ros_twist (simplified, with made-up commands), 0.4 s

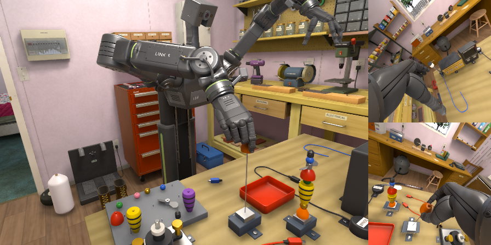R 605 -374 218, 16 23 -96, 84 -54 1, 14, tips 12 20 104, 12 56 105, 5 38 53, -9 36 47, -18 35 43. L 553 133 426, 0 0 -100, -100 0 0, 81, tips 13 10 103, 18 -89 104, 3 -90 105, -11 -90 102, -24 -88 86. Base. Camera 852 -763 419, -72 62 -31, 66 75 -5

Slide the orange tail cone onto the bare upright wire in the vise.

right_twist: {linear: {x: -0.001, y: 0.000, z: -0.179}, angular: {x: 0.00, y: 0.00, z: 0.00}}
right_gripper: {position: 0.000}
right_thumb: {thumb_x: 0.000, thumb_y: 0.000, thumb_z: 0.000}
right_index: {index_x: 0.000, index_y: 0.000, index_z: 0.000}
right_middle: {middle_x: 0.000, middle_y: 0.000, middle_z: 0.000}
right_ring: {ring_x: 0.000, ring_y: 0.000, ring_z: 0.000}
right_little: {little_x: 0.000, little_y: 0.000, little_z: 0.000}
left_twist: {linear: {x: 0.000, y: 0.000, z: 0.000}, angular: {x: 0.00, y: 0.00, z: 0.00}}
left_gripper: {position: 0.081}
left_thumb: {thumb_x: 0.000, thumb_y: 0.000, thumb_z: 0.000}
left_index: {index_x: 0.000, index_y: 0.000, index_z: 0.000}
left_middle: {middle_x: 0.000, middle_y: 0.000, middle_z: 0.000}
left_ring: {ring_x: 0.000, ring_y: 0.000, ring_z: 0.000}
left_little: {little_x: 0.000, little_y: 0.000, little_z: 0.000}
cmd_vel: {linear: {x: 0.000, y: 0.000}, angular: {z: 0.000}}
